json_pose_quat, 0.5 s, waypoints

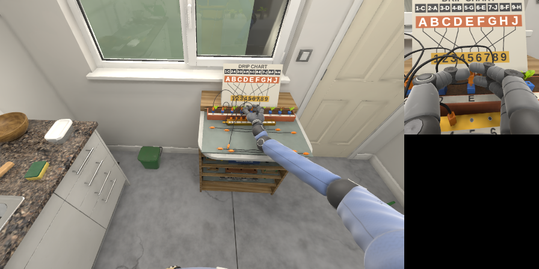R 1119 -337 954, 99 -5 -9, -6 -100 -8, 1, tips 0 -15 159, 15 4 160, -15 14 161. Base. Camera 137 -5 1711, 68 2 -73, 2 -100 0
{"arm": {"position": [1.119, -0.337, 0.954], "rotation": [0.008, -0.737, 0.049, -0.674], "gripper": 0.001, "thumb": [0.000, -0.015, 0.159], "index": [0.015, 0.004, 0.160], "middle": [-0.015, 0.014, 0.161]}, "base": [0.000, 0.000, 0.000]}

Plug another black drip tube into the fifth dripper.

{"arm": {"position": [1.118, -0.337, 0.944], "rotation": [0.001, -0.732, 0.042, -0.680], "gripper": 0.000, "thumb": [0.000, 0.007, 0.143], "index": [0.015, -0.013, 0.148], "middle": [-0.015, -0.007, 0.149]}}
